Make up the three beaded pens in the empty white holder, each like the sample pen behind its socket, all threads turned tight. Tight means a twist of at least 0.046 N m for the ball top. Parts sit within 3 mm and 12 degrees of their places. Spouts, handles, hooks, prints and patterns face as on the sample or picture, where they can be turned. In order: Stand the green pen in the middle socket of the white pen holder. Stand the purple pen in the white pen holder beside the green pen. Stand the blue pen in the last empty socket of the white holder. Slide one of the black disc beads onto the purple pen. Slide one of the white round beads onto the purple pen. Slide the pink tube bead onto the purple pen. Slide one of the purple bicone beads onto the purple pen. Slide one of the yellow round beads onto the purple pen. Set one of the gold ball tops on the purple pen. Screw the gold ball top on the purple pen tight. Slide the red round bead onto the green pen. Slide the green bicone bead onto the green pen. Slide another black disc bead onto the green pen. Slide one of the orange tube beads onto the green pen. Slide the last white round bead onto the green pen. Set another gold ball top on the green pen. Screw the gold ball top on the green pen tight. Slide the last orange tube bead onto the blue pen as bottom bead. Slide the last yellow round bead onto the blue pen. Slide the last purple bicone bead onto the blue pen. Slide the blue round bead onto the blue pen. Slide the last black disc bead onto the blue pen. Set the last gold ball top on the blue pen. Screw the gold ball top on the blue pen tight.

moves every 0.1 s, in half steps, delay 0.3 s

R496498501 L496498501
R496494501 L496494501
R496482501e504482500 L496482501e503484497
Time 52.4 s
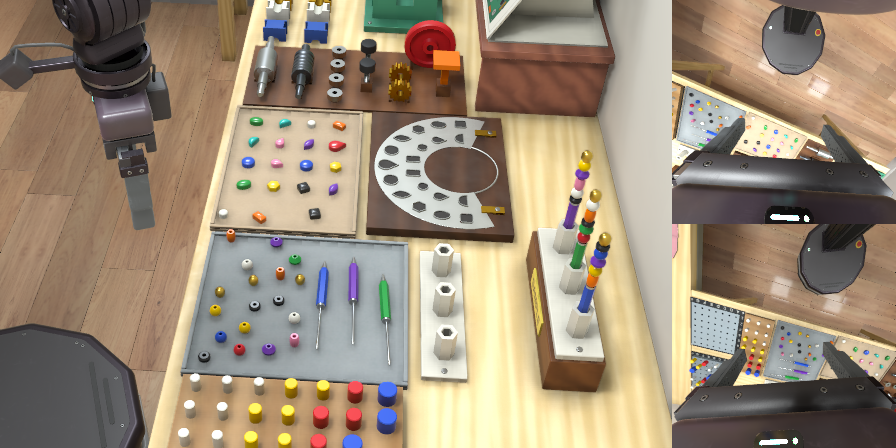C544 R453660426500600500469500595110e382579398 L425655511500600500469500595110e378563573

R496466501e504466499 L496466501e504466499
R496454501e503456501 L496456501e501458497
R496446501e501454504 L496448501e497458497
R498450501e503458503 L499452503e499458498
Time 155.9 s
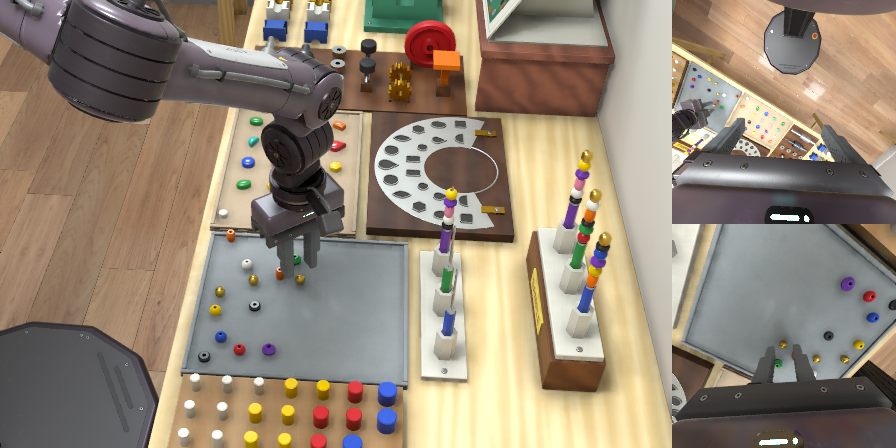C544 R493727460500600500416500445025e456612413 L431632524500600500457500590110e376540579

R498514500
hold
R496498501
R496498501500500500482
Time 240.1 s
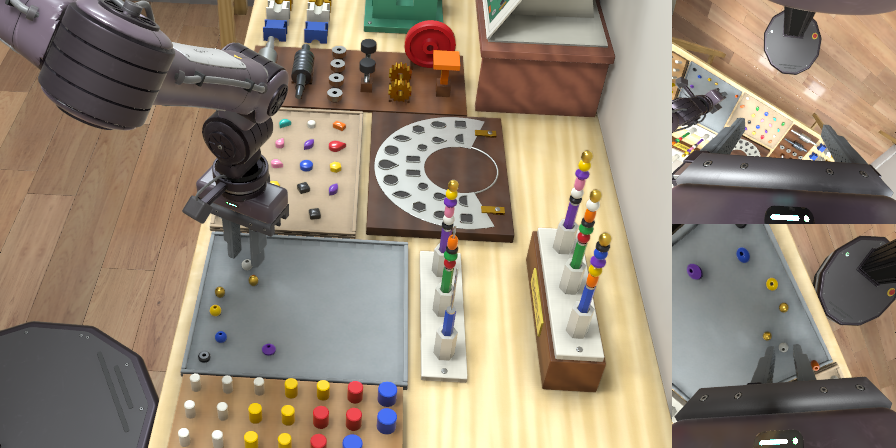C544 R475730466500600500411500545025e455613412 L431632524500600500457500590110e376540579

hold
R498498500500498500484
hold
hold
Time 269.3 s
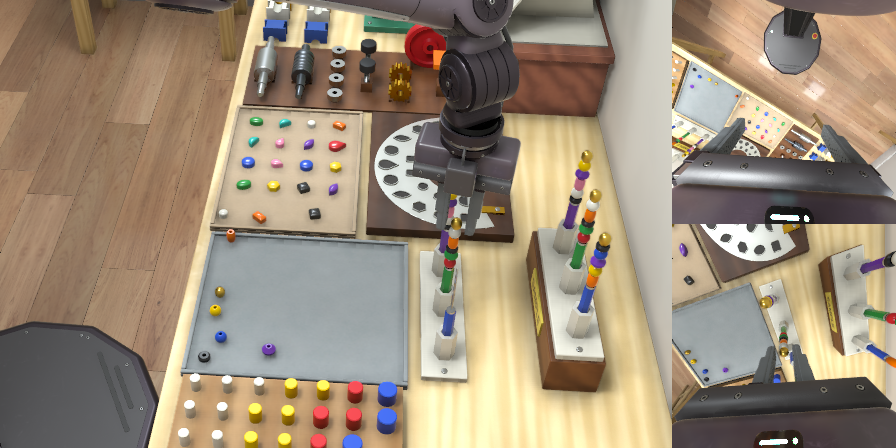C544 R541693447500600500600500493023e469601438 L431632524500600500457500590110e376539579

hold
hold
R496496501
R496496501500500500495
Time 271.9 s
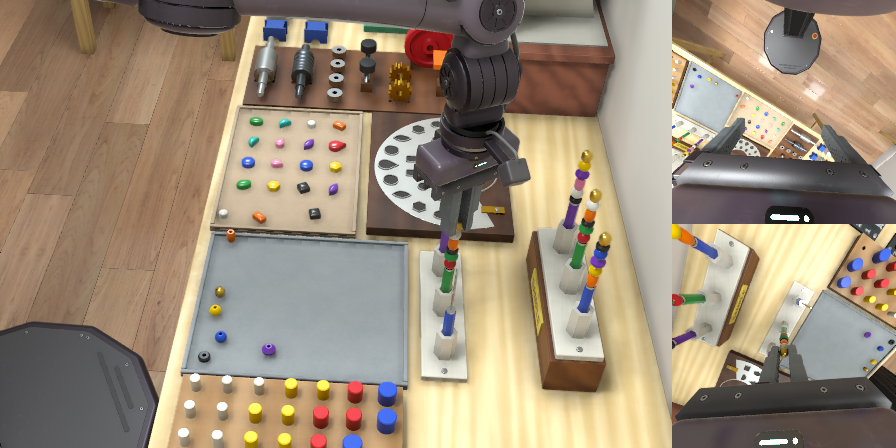C544 R541693448500600500402500480012e469607439 L431632524500600500457500590110e376540579

R494500501500608500500 Le501506496
R494496501500608500500
R496498499500608500500e505506511
R494502499500606500500 Le505502497
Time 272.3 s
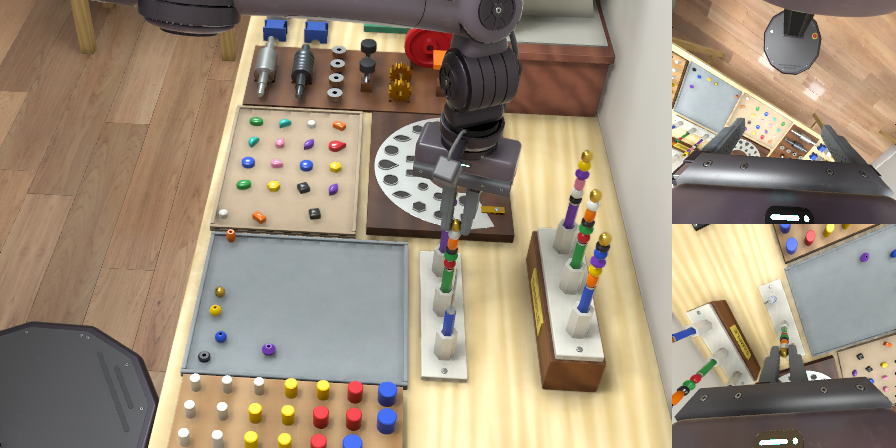C544 R541693448500600500413500550012e469606438 L431632524500600500457500590110e375541579

R494496501500608500500
R494496501500608500500e505504511
R494498501500606500500 Le505502497
R494496501500606498510e501502506
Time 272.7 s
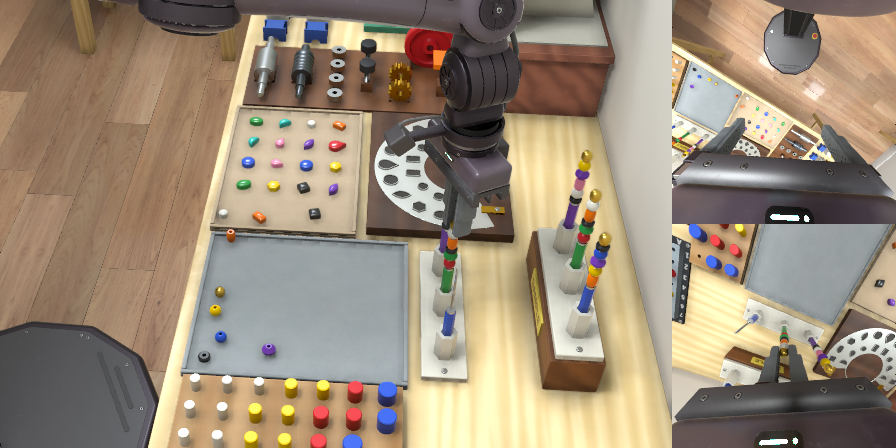C544 R541693448500600500478500598012e469607438 L431632524500600500457500590110e376539579

R494498501500608498500
R494498501502592500500
R494498501502516500500
R496498501500434500500e502492508
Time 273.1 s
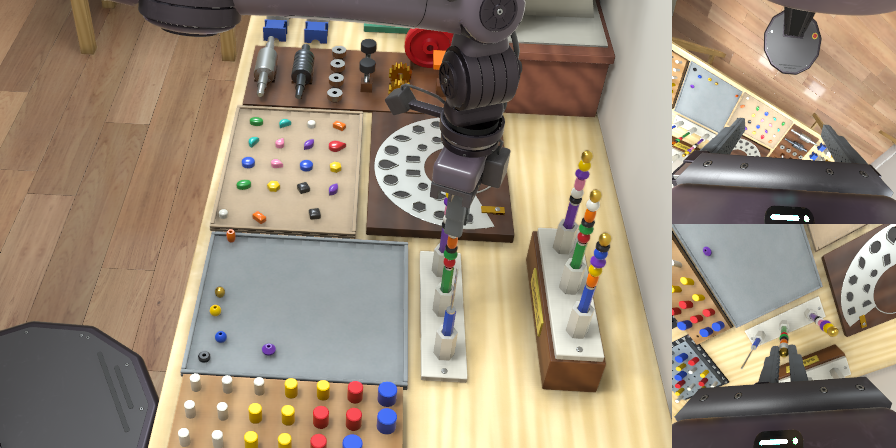C544 R541693448500600499557500582012e469607438 L431632524500600500457500590110e377539579

R496496501500398500500 Le501506496
R494494499500394500500
R495494503500394498500
R494500501500392500500
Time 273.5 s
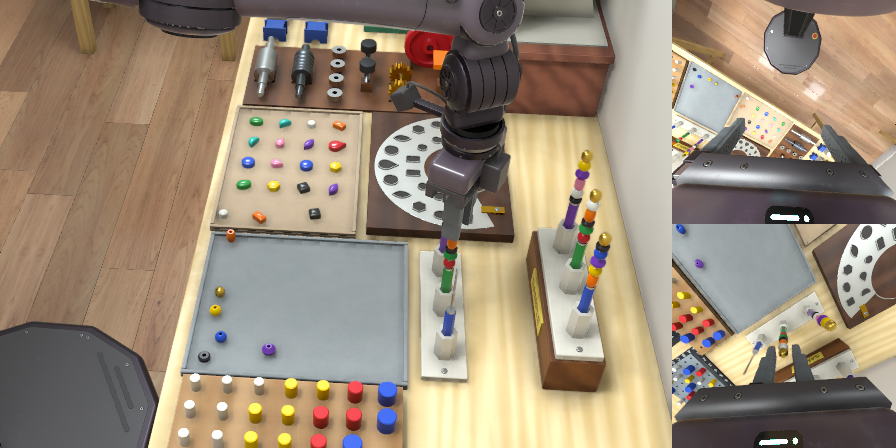C544 R541693448500600500522500598022e469605438 L431632524500600500457500590110e376540579

R496498499500392500500
R496498501500394498500
R494498501500394500500e504500509
R494496501500394500500e506508507
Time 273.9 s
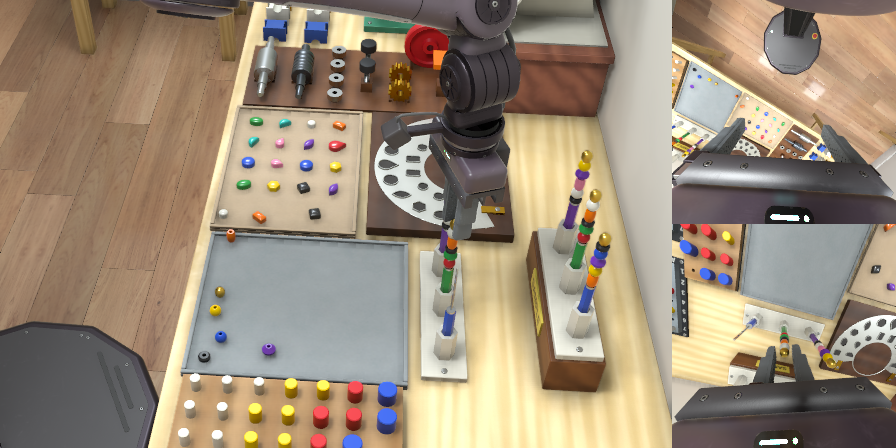C544 R541693448500600500452500588022e469602439 L431632524500600500457500590110e376539579

R494498501500392500500
R494498499500392500500e504506509
R494496501500392498500
R494498499500394498500e499506506
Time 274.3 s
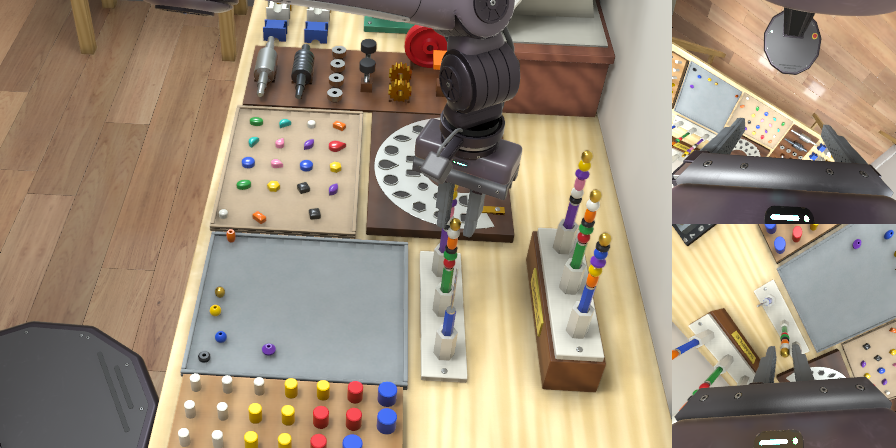C544 R541693448500600500401500513022e469601438 L431632524500600500457500590110e376540579

R494498501500394500500 Le505502497
R496496501500392500500e507508511
R497494503500392498500
R494500499500394500500e504508509
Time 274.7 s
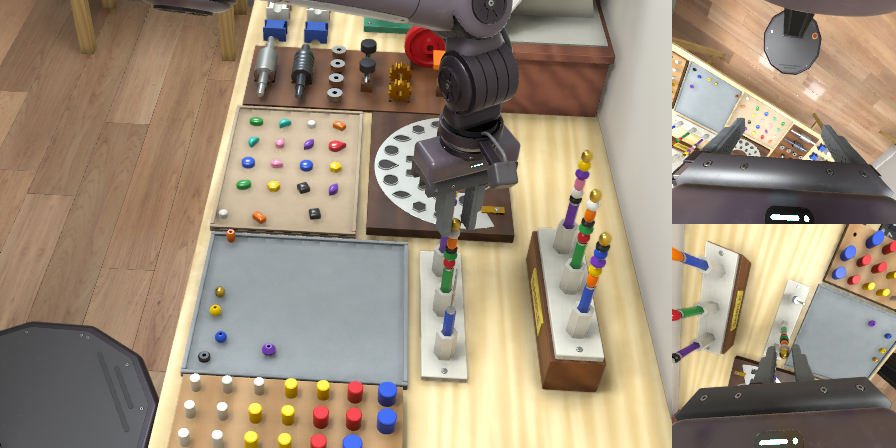C544 R541694447500600500416500445022e469601438 L431632524500600500457500590110e376540579

R496498501500392500500e506510509
R496498501500392500500
R494498499500394500500e504506509
R495496503500394498500
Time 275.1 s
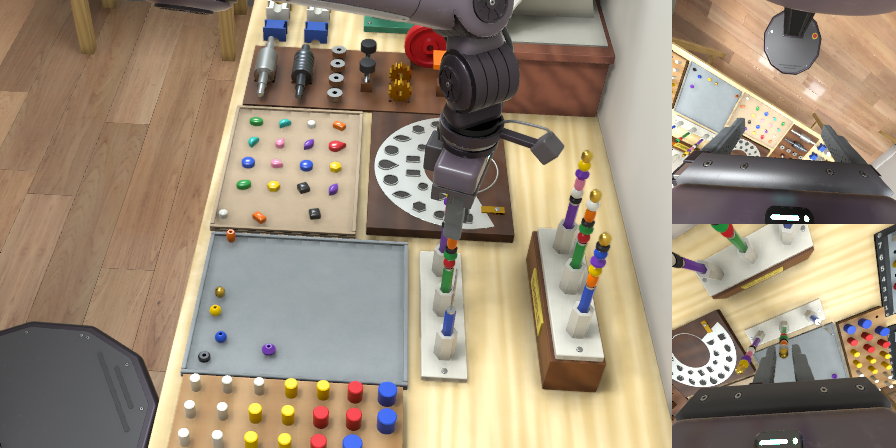C544 R541693448500600500485500401022e469601438 L431632524500600500457500590110e376540579

R494498499500392500500e504506509
R496496501500392500500e505508511
R496498501500394500500e506508509
R496498501500392500485
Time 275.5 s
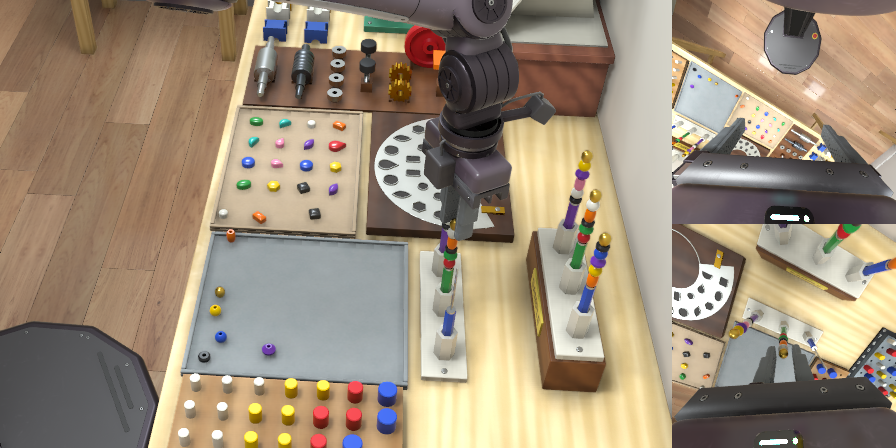C544 R541693447500600500570500429022e469601438 L431632524500600500457500590110e376540579

R494498501500392500500
R494496501500400500500
R496496501500438500500
hold
